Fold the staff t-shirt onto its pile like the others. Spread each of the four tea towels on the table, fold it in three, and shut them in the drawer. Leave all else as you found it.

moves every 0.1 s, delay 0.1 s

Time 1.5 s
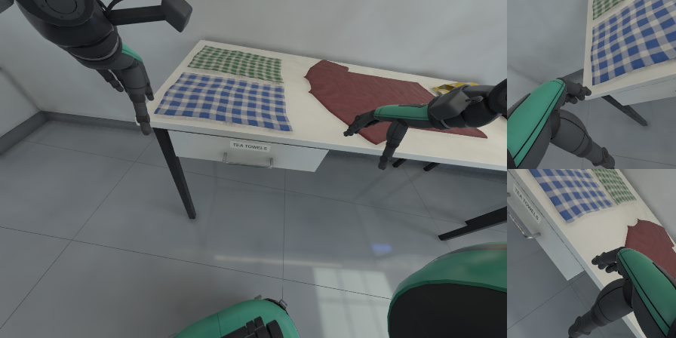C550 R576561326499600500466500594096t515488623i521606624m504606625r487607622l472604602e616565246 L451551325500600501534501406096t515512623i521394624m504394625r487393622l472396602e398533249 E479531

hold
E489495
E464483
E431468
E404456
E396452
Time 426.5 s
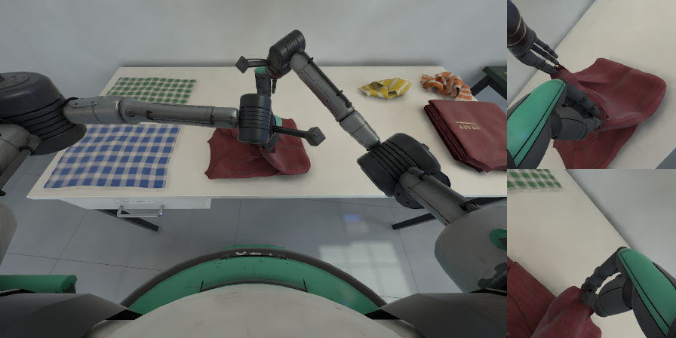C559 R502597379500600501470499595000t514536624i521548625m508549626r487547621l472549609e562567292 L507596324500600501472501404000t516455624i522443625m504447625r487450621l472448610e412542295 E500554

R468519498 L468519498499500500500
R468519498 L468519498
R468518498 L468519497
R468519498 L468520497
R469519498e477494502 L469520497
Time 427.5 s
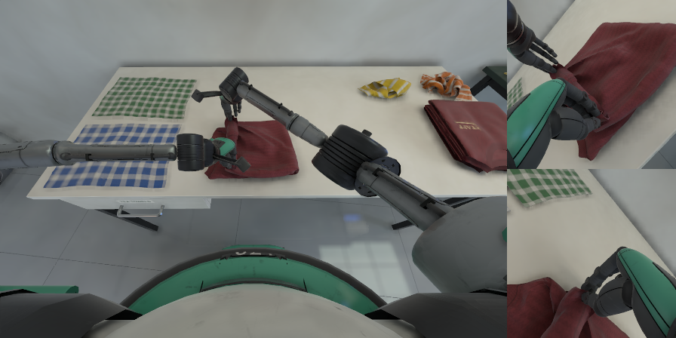C559 R472616377500600500470500595000t514536624i521548625m508549626r487547621l472549609e541563294 L478615322500600500471500404000t516455624i522443625m504447625r487450621l472448610e390545277 E500554

Re495496501 L496504499
hold
L500500500
R500500499
hold
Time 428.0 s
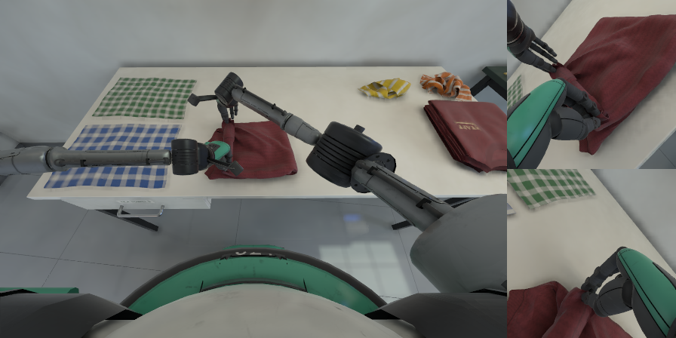C559 R470618377500600500470500595000t514536624i521548625m508549626r487547621l472549609e538561294 L475617322500600500471500404000t516455624i522443625m504447625r487450621l472448610e388545275 E500554

hold
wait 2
R500499501
L501499500
hold
R500500500
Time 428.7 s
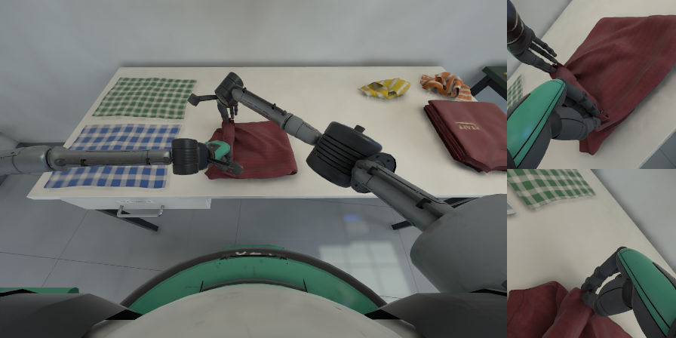C559 R470618378500600500470500595000t514536624i521548625m508549626r487547621l472549609e538561294 L475617322500600500471500404000t516455624i522443625m504447625r487450621l472448610e388545276 E500554

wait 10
R499501500 L497501499
R497503499 L493504499
R495507499e494496502 L488508499
R493509498e492495503 L485510499
R492510499e490495500 L483511498
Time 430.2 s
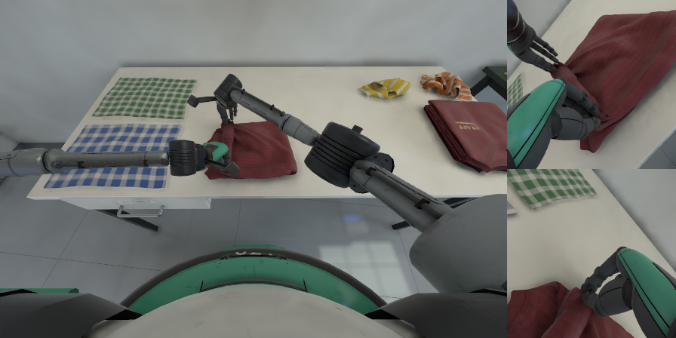C559 R468620377500600500469500595000t514536624i521548625m508549626r487547621l472549609e536560295 L472619322500600500471500404000t516455624i522443625m504447625r487450621l472448610e386545273 E500554

R492510499500500500500e488496499 L483511498
R494508499e490496499 L486509499
R496505499e494497500 L491506500
L496503500
R499501500
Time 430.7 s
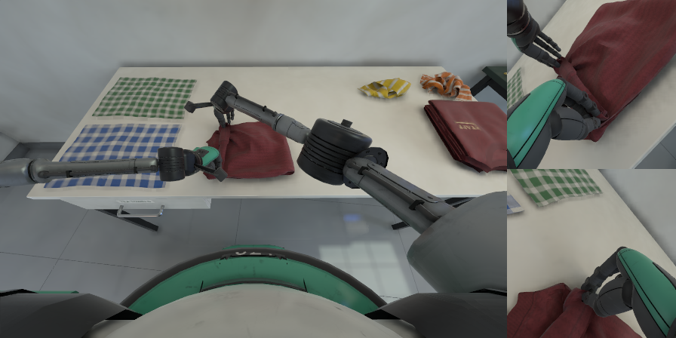C559 R465624377500600500470500595000t514536624i521548625m508549626r487547621l472549609e532558294 L466623321500600500471500404000t516455624i522443625m504447625r487450621l472448610e383545269 E500554

hold
hold
R499499500t505536483 L498499500
R498498500t504529488i498487494m497493496r500504501l499504501 L497498500t503474487i498514494m500504497r500496501l499497500
R498497500t502507497i500505500m497508500r499515502l498516502e500495502 L497497500t500498497i499498499m500491500r500488501l498487501
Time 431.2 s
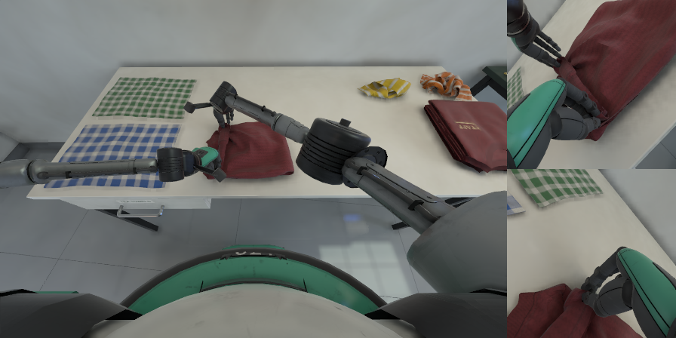C559 R465624377500600500469500595000t514536624i521548625m508549626r487547621l472549609e532558294 L465623321500600500471500404000t516455624i522443625m504447625r487450621l472448610e383545268 E500554

R499497500t501485500i500522501m499522500r499525501l499524501e501494503 L498497500t499523501i499484500m500479501r500478501l500478501
R500497500t501478501i500525501m499523500r499527501l501521499e502495503 L498496500t499530501i499482500m500482501r500477500l501478500
R500497500t500475500i499520499m499516499r501516499l502511499e501497502 L498496500t500528501i499483500m500484500
R500496500t500488500i499511499m499510499l502507499e502496503 L499496500t500512500i500493500l501493499
R500496500t500497500m500505500l501505499e502496503 L499497500m500496500
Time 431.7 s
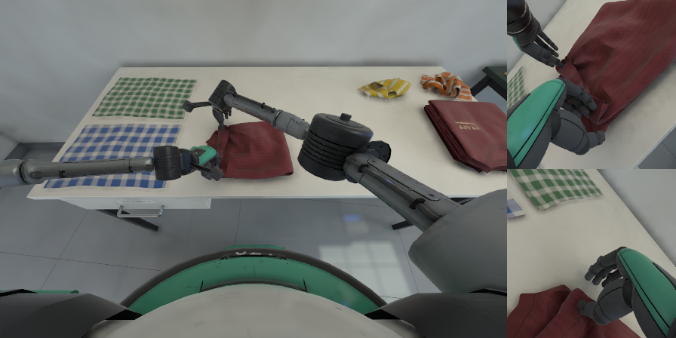C559 R464622377500600500470500595039t515519624i522573626m504572625r486576623l472574610e532556295 L464622321500600500471500404040t515481625i521425625m504427625r487425622l472424610e382544267 E500554

R499496499t500502500i500502500e502496503 L499496500
R499496499t500502500e501496502 L499496499t500499500
R499495500l500501500e501495502 L499496499
R500495500e501495503 L499496500
R500496499e503497503 L499496500
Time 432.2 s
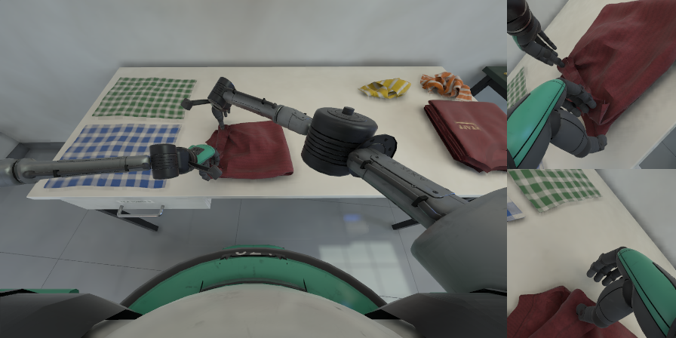C559 R464620377500600500469500595046t515516624i521577625m504577625r487577622l472579609e533553297 L463620321500600500471500404045t515483625i521423625m504423625r487423622l472421610e381543266 E500554

R500495500 L499495500
R500495500 L499495500
R500494500 L500494500
R500495500 L500495500
R500495500 L500495500
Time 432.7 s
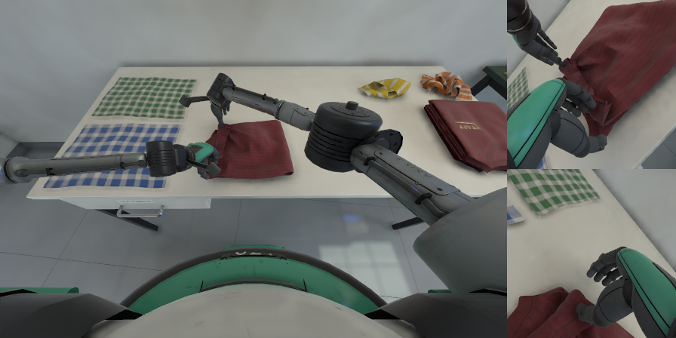C559 R464618377500600500469500595046t515516624i521577625m504577625r487577622l472579609e535552297 L463617321500600500471500404045t515483625i521423625m504423625r487423622l472421610e381542266 E500554

R500494499 L500495500
R500494499 L500495500
R500496500 L500496500
hold
hold
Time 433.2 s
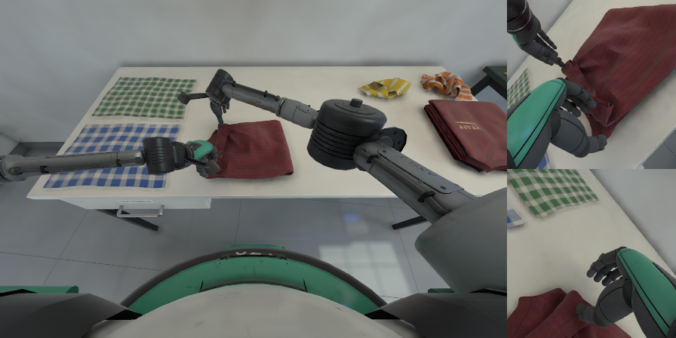C559 R464615377500600500470500595046t515516624i521577625m504577625r487577622l472579609e535551298 L463615321500600500471500404045t515483625i521423625m504423625r487423622l472421610e380541265 E500554

hold
R503496500500499500500 L498497502500498500500
R507491500500497500500 L496492504501496500500
R515484502500494500500 L493484508502492500500
R521479502500492500500e531490509 L490478512503489500500
R528477503500490500500 L488476515503487499500
